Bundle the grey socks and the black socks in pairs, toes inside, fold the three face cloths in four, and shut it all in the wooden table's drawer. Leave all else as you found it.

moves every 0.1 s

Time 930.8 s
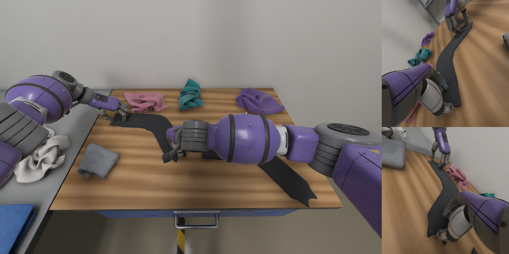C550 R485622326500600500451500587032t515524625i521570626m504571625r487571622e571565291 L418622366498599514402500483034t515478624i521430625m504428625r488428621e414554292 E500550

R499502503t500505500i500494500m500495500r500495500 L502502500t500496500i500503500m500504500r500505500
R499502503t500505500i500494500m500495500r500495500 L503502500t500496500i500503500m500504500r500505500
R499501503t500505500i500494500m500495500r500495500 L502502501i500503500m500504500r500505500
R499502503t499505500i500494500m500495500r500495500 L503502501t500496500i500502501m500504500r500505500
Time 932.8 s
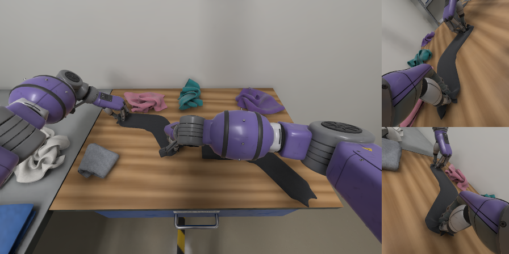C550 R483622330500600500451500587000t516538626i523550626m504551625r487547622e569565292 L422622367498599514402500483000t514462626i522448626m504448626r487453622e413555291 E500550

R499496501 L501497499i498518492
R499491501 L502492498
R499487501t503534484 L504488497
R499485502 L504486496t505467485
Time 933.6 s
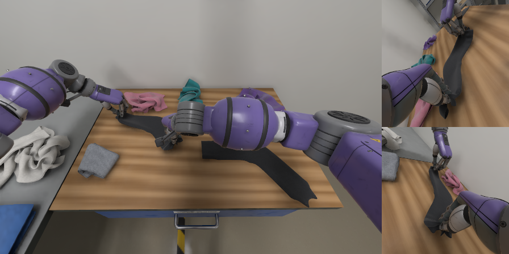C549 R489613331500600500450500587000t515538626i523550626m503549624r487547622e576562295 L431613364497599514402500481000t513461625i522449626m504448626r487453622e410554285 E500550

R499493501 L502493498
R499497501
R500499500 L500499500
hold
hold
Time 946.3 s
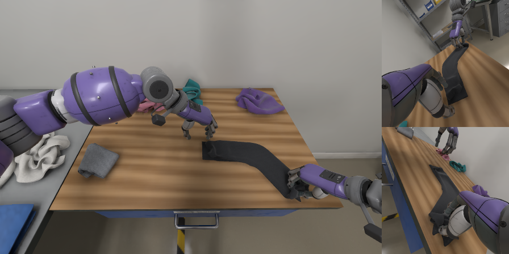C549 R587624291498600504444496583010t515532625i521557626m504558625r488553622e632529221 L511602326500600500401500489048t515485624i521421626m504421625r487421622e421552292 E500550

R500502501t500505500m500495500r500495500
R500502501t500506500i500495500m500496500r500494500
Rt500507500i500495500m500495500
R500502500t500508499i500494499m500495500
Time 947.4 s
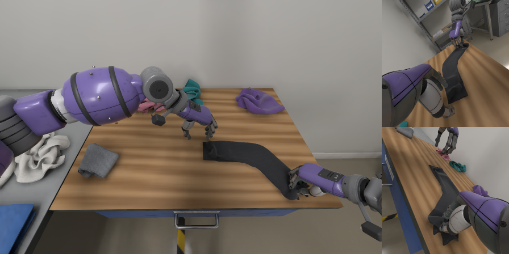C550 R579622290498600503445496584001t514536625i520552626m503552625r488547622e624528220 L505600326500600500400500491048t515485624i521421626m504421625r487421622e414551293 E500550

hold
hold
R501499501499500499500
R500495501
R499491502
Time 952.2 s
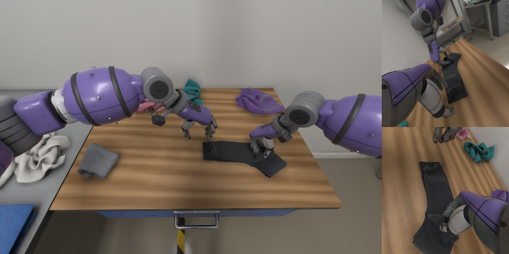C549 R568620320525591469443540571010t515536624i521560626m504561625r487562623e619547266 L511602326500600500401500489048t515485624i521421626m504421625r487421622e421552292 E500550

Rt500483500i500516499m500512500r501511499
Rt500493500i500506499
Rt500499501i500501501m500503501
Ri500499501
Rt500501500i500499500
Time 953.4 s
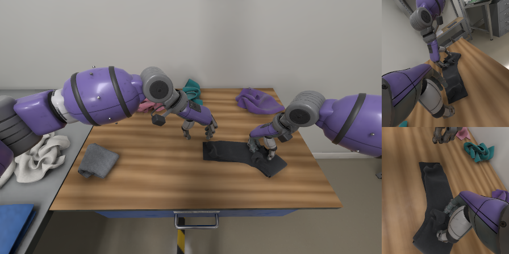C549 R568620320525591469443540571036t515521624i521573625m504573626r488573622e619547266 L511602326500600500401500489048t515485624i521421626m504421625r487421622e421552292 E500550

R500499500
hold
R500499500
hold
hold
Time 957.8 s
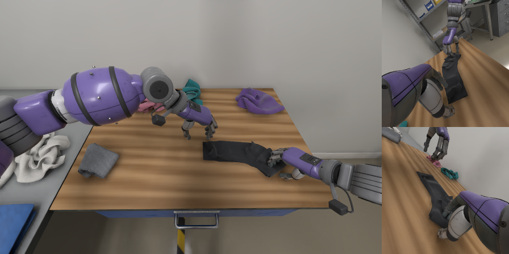C550 R571622305490598516449481584028t514525624i521569625m504569626r488569622e624534231 L505601326500600500400500491048t515485624i521421626m504421625r487421622e414551293 E500550

R500502502r500495500
Rt501505500i500495500m500495500r500495500
R500502502t500504500i500494500m500494500r500495500
R500502502t500504500i500494500r500495500 L500500500
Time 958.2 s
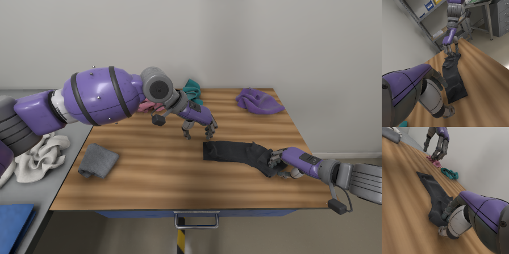C549 R578623307490598516448481583017t515531624i521563626m504563626r488563622e631536233 L511602326500600500401500489048t515485624i521421626m504421625r487421622e421552292 E500550

Rt500504500i500494500m500494500r500494500
R501503501t500505500i500493500m500494500r500494500
R500503501t500505499i500492499m500494499r500494500
R501503501t500506500i500491499m500494500r500494500
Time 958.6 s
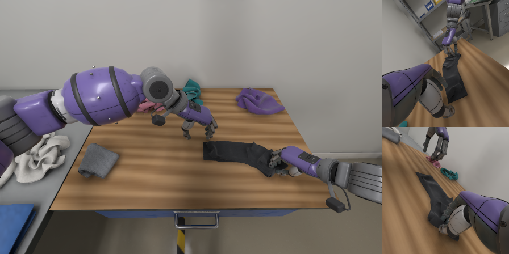C550 R570622307490598517449480584007t515535625i521556627m504557626r488556622e624535232 L505601326500600500400500491048t515485624i521421626m504421625r487421622e414551293 E500550

R501504501i500491498m500499499r500494500
Rt500506500i500492498r500494499
Rt500508499i500496499r500495499
Rt500509498i499494498m500499500
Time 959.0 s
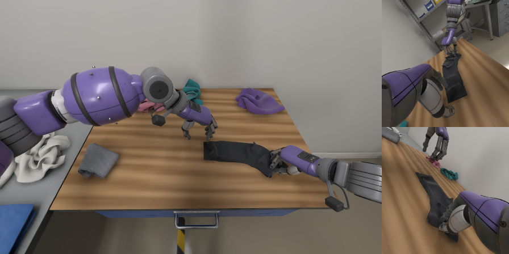C550 R570622307490598517449481584002t515537626i522553626m504556625r487549622e624535232 L505601326500600500400500491048t515485624i521421626m504421625r487421622e414551293 E500550

Rt501519493i498488496m500495499
R501504500t503528487i498482492m501492497
Rt504531485i498479491m501492497
hold
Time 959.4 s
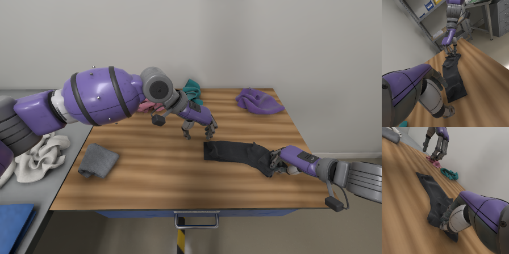C550 R570622307490598517449481584000t515540625i521552626m504554624r487547621e624535232 L505601326500600500400500491048t515485624i521421626m504421625r487421622e414551293 E500550

hold
Rm500493497
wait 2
R501501501499500499500 L498500501
R501497502498499499500 L494499501
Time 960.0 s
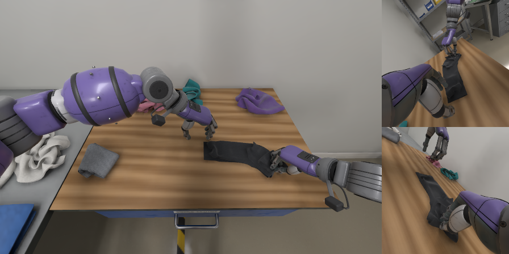C550 R570622307490598516449481584000t515539625i522552626m504553624r487547621e624535232 L504601326500600501400500491048t515485624i521421626m504421625r487421622e414551293 E500550

R500493504497498498500 L490498501
R498489504496496497500 L488498501
R496486504496495497500 L486498501
R495484505496495497500 L485499501
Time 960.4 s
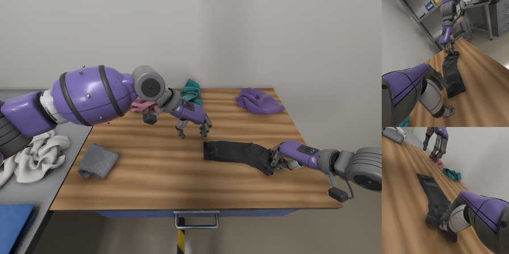C549 R576619310493599511443487581000t515540625i522551626m504553624r487547621e631535234 L506601327500600501401500489048t515485624i521421626m504421625r487421622e417552290 E500550

R494485506495494497500 L484499501
R493487506495494496500 L484499501499501500500
R492488507495493496500 L484500502
R491488508495491496500 L484501502500501500500
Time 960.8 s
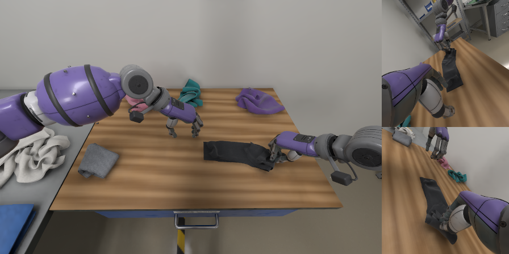C549 R574613312498600503435497576000t515540625i522551626m504553624r487547621e631536238 L499601327500600500400500490048t515485624i521421626m504421625r487421622e412551287 E500550

R490489508495491496500e497499520 L484501501500501500500
R489489508496491495500 L484500501500501500500
R488491509496492495500 L486500501500502500500
R489493508496493496500 L487500501e493495496
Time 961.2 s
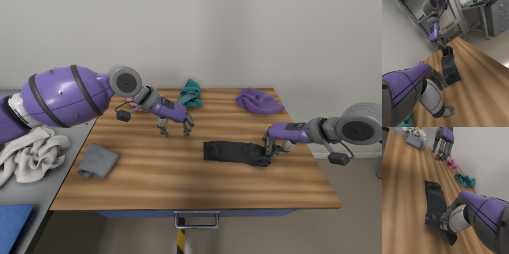C549 R569608315505600496425506566000t514541624i522551626m504553624r487547621e629535247 L492601328501600500400501492048t515485624i521421626m504421625r487421622e409551284 E500550

R491495506497495497500 L490500501
R493496504498496498500 L493500501
L496500500
R499500501
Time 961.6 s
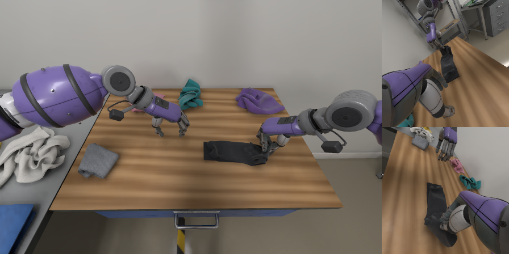C549 R566606317508599493422511561000t514541624i522551626m504553624r487547621e627535252 L489601328501600500400501493048t515485624i521421626m504421625r487421622e407550283 E500550

hold
hold
R499495501500498500500
R498491503499495499500
R496488504498493498500
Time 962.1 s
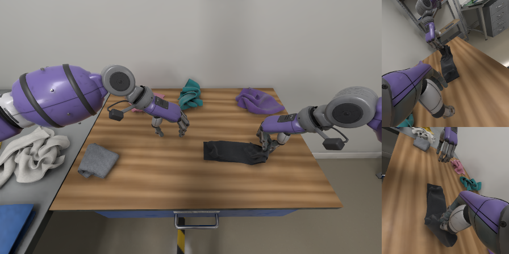C549 R566604318509599493420511559000t514541624i522551626m504553624r487547621e627535253 L489601328501600500400501493048t515485624i521421626m504421625r487421622e407550283 E500550

R493487505498492497500
R491490506498490496500
R489495506497489495500
R487502506497488494500
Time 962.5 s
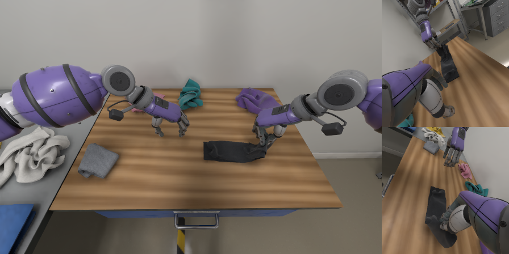C549 R562600320516598491413518546000t514541624i522551626m504553624r487547621e624534260 L489601328500600500400500493048t515485624i521421626m504421625r487421622e407550283 E500550

R486509506497488494500
R485513504497488494500e485500526
R485513503498490494500
R485513503499491494500 L500500500
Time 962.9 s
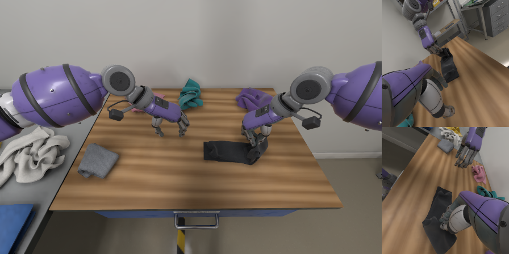C549 R556605322527596491409528529000t514541624i522551626m504553624r487547621e618535271 L489601328500600500400500493048t515485624i521421626m504421625r487421622e407550283 E500550

R486514502499492494500
R487514501499493494500
R488514501499493495500
R489515501499494496500
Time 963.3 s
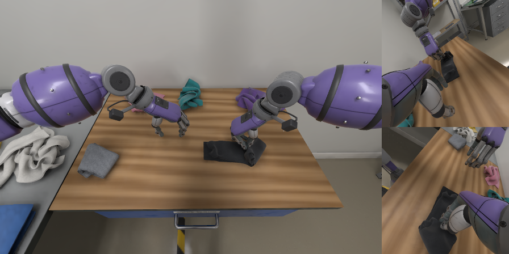C549 R551611323536593493409536518000t514541624i522551626m504553624r487547621e611537279 L489600328500600500400500493048t515485624i521421626m504421625r487421622e407550283 E500550

R490515501500495497500
R492515501500496498500
R493514501500496499500
R496511501500497499500
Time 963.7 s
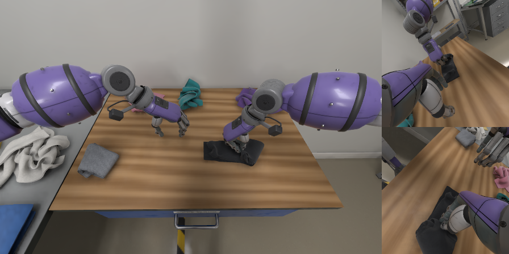C549 R548617323539592495409540512000t514541624i522551626m504553624r487547621e607540284 L489600328500600500400500493048t515485624i521421626m504421625r487421622e407550283 E500550

R497508500500498499500
hold
hold
R500500500
hold
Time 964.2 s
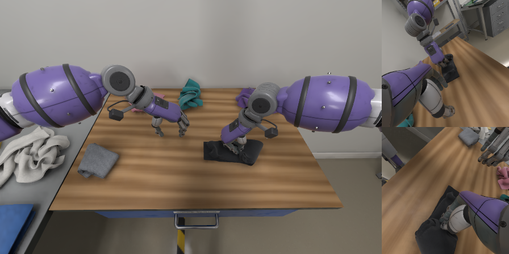C549 R547619323540591496409540510000t514541624i522551626m504553624r487547621e605541284 L489600328501600500400501493048t515485624i521421626m504421625r487421622e407550283 E500550

Rt504528487
R499500500t503518492i498490495m500499498r499506501
R499499500t502498498i499506499m500510500r500511501
R498499500t501483500i499516500m500514500r499520500
R498499500t502480501i500518499m500515501r500514500
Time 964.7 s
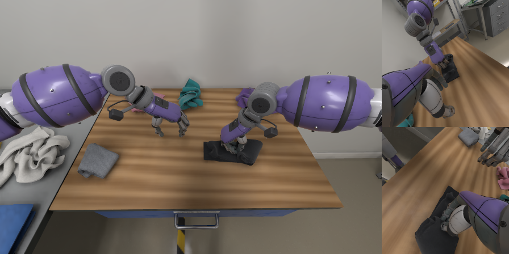C549 R546619323540591496409540510007t515538623i521558625m504562624r487559622e605541285 L489600328500600500400501493048t515485624i521421626m504421625r487421622e407550283 E500550

R498499500t500484501r501509499
Rt500494501i500505500m500504501r501506500
R499499500t500499500
R498499501i500499500
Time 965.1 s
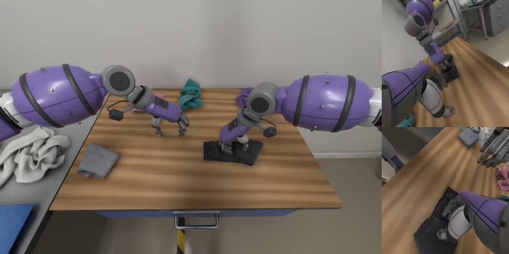C549 R546619323540591496409540510033t515523624i521571626m504571625r488570622e605541285 L489600328501600500400501493048t515485624i521421626m504421625r487421622e407550283 E500550

R498499501
R499499500
R499499500
R499499500
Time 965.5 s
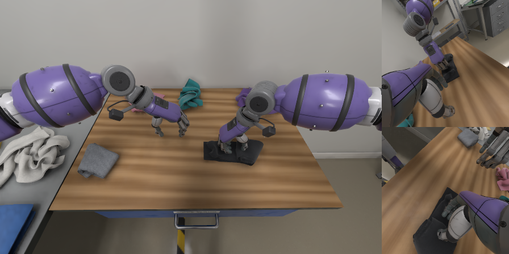C549 R545618324540591496409540510032t515524624i521570625m504571626r488571622e604541285 L489600328500600500400501493048t515485624i521421626m504421625r487421622e407550283 E500550

R499499500
R500498500
R501494500500500502500
R501490500500501504500
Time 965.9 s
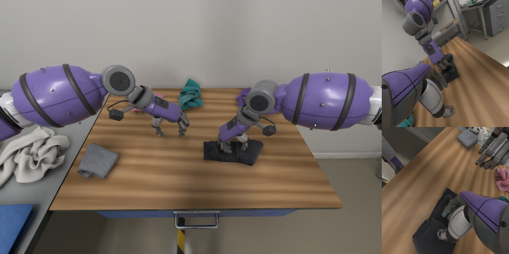C549 R545617324539592496409540510032t515524624i521570625m504571626r488571622e605540285 L489601328501600500400501493048t515485624i521421626m504421625r487421622e407550283 E500550

R502484499501501507500
R503481499501502509500e514493487
R505483499502503511500e516493484
R506488499502504511500
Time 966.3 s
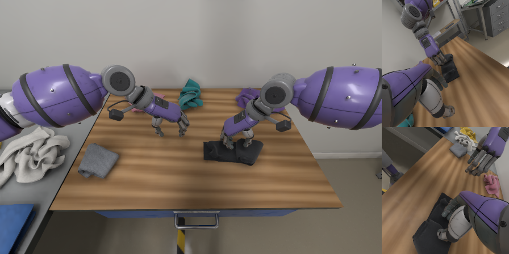C549 R546610323527596497405527514032t515523624i521570625m504571626r488571622e611538279 L489601328501600500400501493048t515485624i521421626m504421625r487421622e407550283 E500550

R509493498502505512500
R511495498503506512500
R515497498503507512500
R517498497503507512500
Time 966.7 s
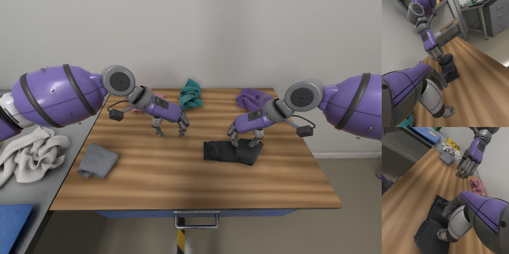C549 R550607323509600499403509523032t515523624i521570625m504571626r488571622e619539269 L489601328501600500400501493048t515485624i521421626m504421625r487421622e407550283 E500550

R521499497503507512500
R524499497503507512500
R525499497503506511500
R523500497503506509500
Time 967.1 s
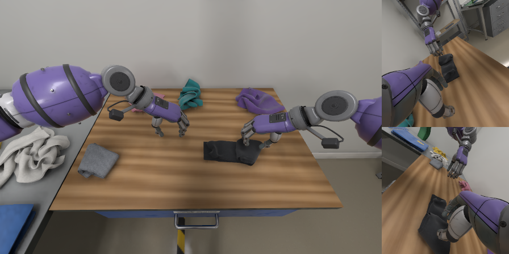C549 R559607321492600504406491533032t515523624i521570625m504571626r488571622e625540256 L489601328501600500400501493048t515485624i521421626m504421625r487421622e407550283 E500550

R518500498502505507500
R514500498501503505500
R507500499
R502501500500500501500
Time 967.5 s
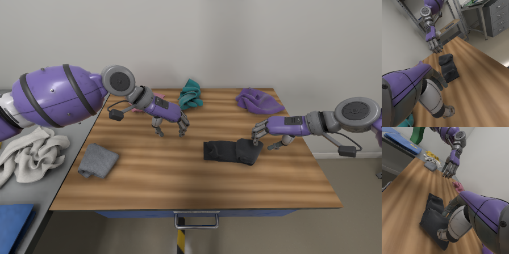C549 R565607321484599507409483537032t515523624i521570625m504571626r488571622e628539250 L489601328501600500400501493048t515485624i521421626m504421625r487421622e407550283 E500550

hold
hold
hold
hold
R499502500500502500500t500494500i500506500m500506500r500506500
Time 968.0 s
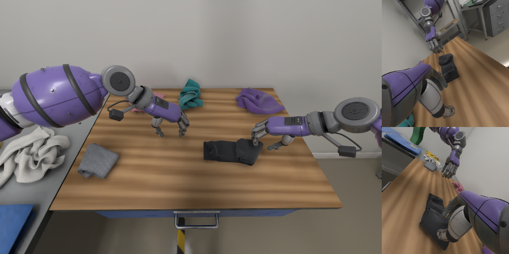C549 R565607321484598507409482537032t515523624i521570625m504571626r488571622e628539250 L489601328500600500400501493048t515485624i521421626m504421625r487421622e407550283 E500550

R499505501500503501500t500493500i500507500r500507500
R498508501501505501500m500505500
R498509501501507502500
R498511501501508502500
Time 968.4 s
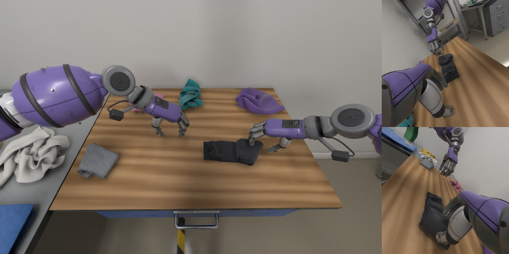C549 R564610321482598509412480544045t515517624i521577625m504577626r488578622e628540249 L489601328501600500400501493048t515485624i521421626m504421625r487421622e407550283 E500550

R497513501501508502500
R498514501501506502500
R499514500501504501500
R499513500
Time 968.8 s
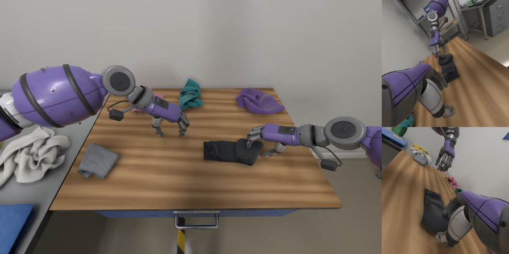C549 R563616322481598512417478551045t515517624i521577625m504577626r488578622e628542249 L489601328501600500400501493048t515485624i521421626m504421625r487421622e407550283 E500550

R499513500
R500513501
R500511500
R500509500
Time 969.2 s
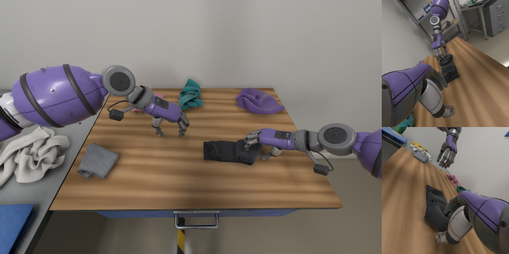C549 R563621322481597512417478551045t515517624i521577625m504577626r488578622e627545251 L489601328500600500400500493048t515485624i521421626m504421625r487421622e407550283 E500550

R500506500
R500503500
R500502500
hold
Rm500501500
hold
Rt500499501
Rt500505500i500496500m500495500r500495500
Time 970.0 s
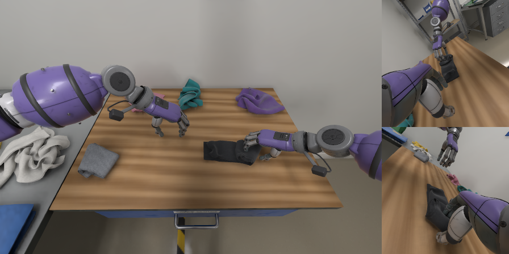C549 R563622322481597512417477551045t515517624i521577625m504577625r488578622e626545251 L489601328501600500400501493048t515485624i521421626m504421625r487421622e407550283 E500550

Re499498503
R499503501i500495500m500495500r500495500
R499503501t500504500i500496500m500495500r500495500
R499503500i500496500m500495500r500495500
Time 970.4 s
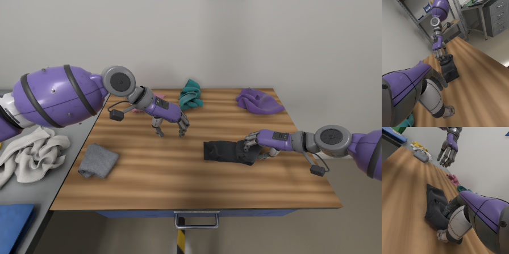C550 R556621322481597512418477552035t515522624i521572625m504572625r488570622e619544250 L482600328501600500400501494048t515485624i521421626m504421625r487421622e400549284 E500550

R499502501t500503500i500496500m500495500r500495500
R499503501t500504500i500495500m500495500r500495500
R499503500i500495500m500495500r500495500
R499503500t500504500i500495500m500494500r500494500
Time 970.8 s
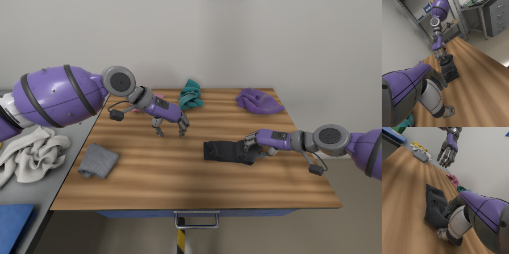C550 R555621322481597513418477552028t515525624i521568626m504569626r488564622e619544251 L482600328501600500400501494048t515485624i521421626m504421625r487421622e400549284 E500550

R499504500t500504500i500495500m500494500r500494500
R499504500t500505500i500494500m500494500r500494500
R499504500t500505500i500494500m500498499r500494500
R500505500t500506500i500493500r500494500
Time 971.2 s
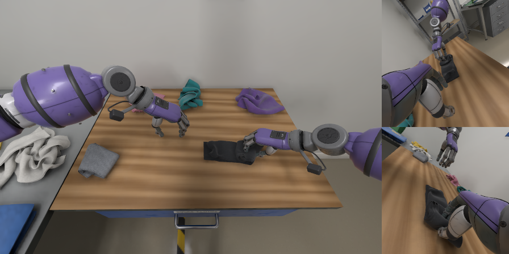C550 R554621323481597513418477552022t515528625i521564626m504565625r487557622e618544252 L482600328501600500400501494048t515485624i521421626m504421625r487421622e400549284 E500550

R500505500t500506499i500492499r500493499
R499505500i499495499m500499500r500500499
R499506500t502517495i499489496m500495499
R499506500t503527491i499484494m500493498
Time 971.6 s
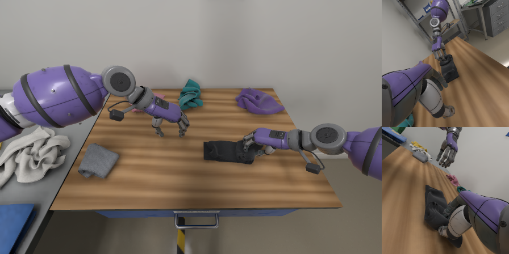C550 R553621323481597513418477552014t515533624i521561626m504563625r487557622e618544252 L482600328501600500400501494048t515485624i521421626m504421625r487421622e400549284 E500550

Rt504529488i499482493m500492497
Rr500499500
hold
R501506499t503522491
Ri499482494m501493498r500498499
Rt504523490i499482493r500497499
Ri499481493
Rm500493497
hold
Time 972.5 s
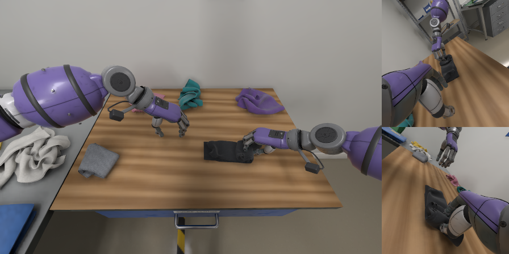C550 R553621324481597513418477552009t514537623i521561626m504562624r487557622e618544252 L482599328501600500400501494048t515485624i521421626m504421625r487421622e400549284 E500550

R501504499
R501499499498499498500 L501500502
R500492499497498497500
R500485499497498496500 L503500502500499500500
